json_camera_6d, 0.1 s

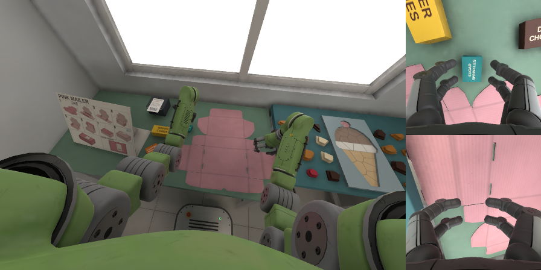R 317 81 761, -24 49 84, -97 -21 -15, 39, tips 18 -28 130, 18 28 130, -18 28 130, -18 -28 131. L -100 -67 877, -14 48 87, 39 -78 49, 62, tips 18 39 147, 18 -39 146, -18 -39 146, -18 39 147. Base. Head 6 58. Camera 1556, 0 -53 -85
{"right": {"position": [0.317, 0.081, 0.761], "rotation": [-0.102, 0.843, -0.528, -0.966, -0.211, -0.150], "gripper": 0.039, "thumb": [0.018, -0.028, 0.130], "index": [0.018, 0.028, 0.130], "middle": [-0.018, 0.028, 0.130], "ring": [-0.018, -0.028, 0.131]}, "left": {"position": [-0.100, -0.067, 0.877], "rotation": [-0.911, -0.406, 0.072, 0.386, -0.780, 0.493], "gripper": 0.062, "thumb": [0.018, 0.039, 0.147], "index": [0.018, -0.039, 0.146], "middle": [-0.018, -0.039, 0.146], "ring": [-0.018, 0.039, 0.147]}, "base": [0.000, 0.000, 0.000], "head": [0.106, 1.011]}

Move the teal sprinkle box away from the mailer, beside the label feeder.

{"right": {"position": [0.317, 0.081, 0.761], "rotation": [-0.102, 0.843, -0.528, -0.966, -0.211, -0.150], "gripper": 0.039, "thumb": [0.018, -0.028, 0.130], "index": [0.018, 0.028, 0.130], "middle": [-0.018, 0.028, 0.130], "ring": [-0.018, -0.028, 0.131]}, "left": {"position": [-0.100, -0.054, 0.896], "rotation": [-0.911, -0.406, 0.073, 0.388, -0.783, 0.486], "gripper": 0.053, "thumb": [0.018, 0.034, 0.147], "index": [0.018, -0.034, 0.146], "middle": [-0.018, -0.034, 0.146], "ring": [-0.018, 0.034, 0.147]}, "base": [0.000, 0.000, 0.000], "head": [0.106, 1.011]}
